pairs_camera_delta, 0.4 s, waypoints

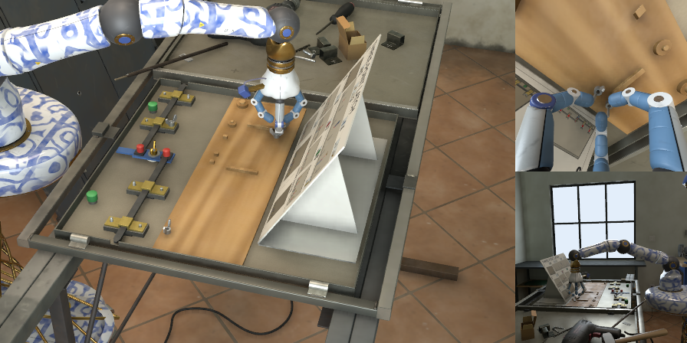R 47 -106 1932, -2 79 62, 1 -62 79, 25, tips 0 -20 132, 18 10 132, -18 11 132. Base. Camera 2024, 1 -80 -61

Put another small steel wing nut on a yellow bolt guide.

position x=-1 y=+3 z=-2 rotation rx=-0.4 ry=+0.9 rz=+0.4 grip=+1 thumb thumb_x=+0 thumb_y=-1 thumb_z=+0 index index_x=-1 index_y=+0 index_z=+0 middle middle_x=+0 middle_y=+0 middle_z=+0
